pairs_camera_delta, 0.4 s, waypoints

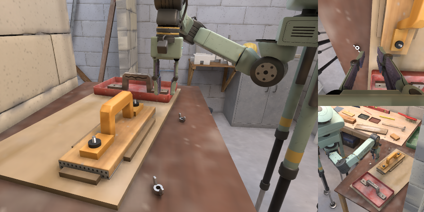R 19 -55 574, -3 92 38, -98 -11 17, 33. Base. Camera 1169, 2 -92 -38

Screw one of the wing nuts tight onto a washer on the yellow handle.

position x=+50 y=+37 z=+13 rotation rx=+0.7 ry=-29.3 rz=-12.6 | base forward=+0 left=+0 turn_left=+0.0
